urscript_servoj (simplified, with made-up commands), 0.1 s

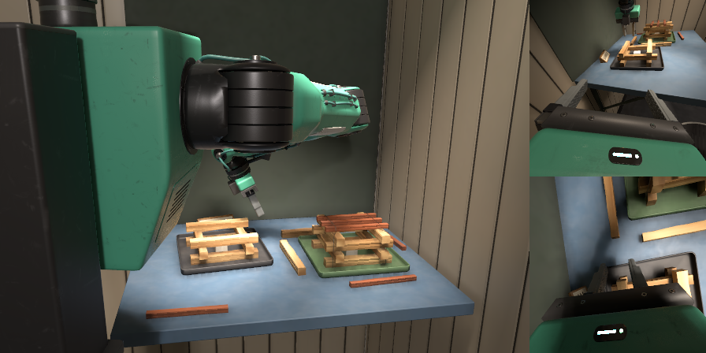R joints 84 26 -106 86 -114 87 -42, 662 -195 100, 17 -39 -91, -95 -29 -5, 40. L joints -23 50 -4 121 111 -30 88, 446 243 113, 57 -79 -24, -81 -49 -30, 110. Torso joints 712. Base. Camera -540 -313 510, 96 8 -25, 8 -100 0
right: servoj([1.4696, 0.4603, -1.8463, 1.4946, -1.9886, 1.5213, -0.7336])
right: rq_move(162)
left: servoj([-0.3969, 0.8655, -0.0751, 2.1092, 1.9435, -0.5194, 1.5356])
left: rq_move(0)
set_torso([0.712])
set_base([0.000, 0.000, 0.0000])

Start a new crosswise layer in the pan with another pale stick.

right: servoj([1.4673, 0.5258, -1.8604, 1.4405, -1.9960, 1.4797, -0.8338])
